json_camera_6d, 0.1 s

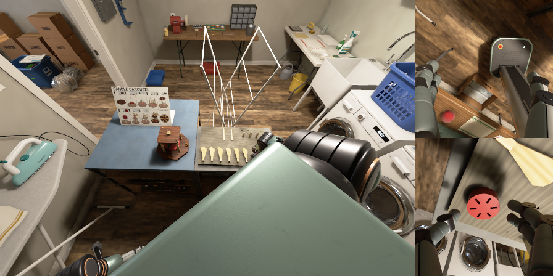R 348 119 908, 20 45 87, -52 -70 49, 70, tips 0 -44 145, 12 43 146, -12 43 146. L -309 459 500, -4 59 81, 81 -46 37, 126, tips 0 75 145, 12 -74 147, -12 -74 147. Base. Camera 1685, 0 -57 -82
{"right": {"position": [0.348, 0.119, 0.908], "rotation": [-0.829, 0.551, -0.091, -0.520, -0.702, 0.486], "gripper": 0.070, "thumb": [0.000, -0.044, 0.145], "index": [0.012, 0.043, 0.146], "middle": [-0.012, 0.043, 0.146]}, "left": {"position": [-0.309, 0.459, 0.500], "rotation": [-0.588, -0.666, 0.460, 0.808, -0.458, 0.370], "gripper": 0.126, "thumb": [0.000, 0.075, 0.145], "index": [0.012, -0.074, 0.147], "middle": [-0.012, -0.074, 0.147]}, "base": [0.000, 0.000, 0.000]}

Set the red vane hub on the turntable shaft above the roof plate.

{"right": {"position": [0.352, 0.128, 0.926], "rotation": [-0.829, 0.552, -0.090, -0.521, -0.702, 0.485], "gripper": 0.070, "thumb": [0.000, -0.044, 0.145], "index": [0.012, 0.043, 0.146], "middle": [-0.012, 0.043, 0.146]}, "left": {"position": [-0.309, 0.459, 0.500], "rotation": [-0.588, -0.665, 0.460, 0.808, -0.459, 0.369], "gripper": 0.126, "thumb": [0.000, 0.075, 0.145], "index": [0.012, -0.074, 0.147], "middle": [-0.012, -0.074, 0.147]}, "base": [0.000, 0.000, 0.000]}
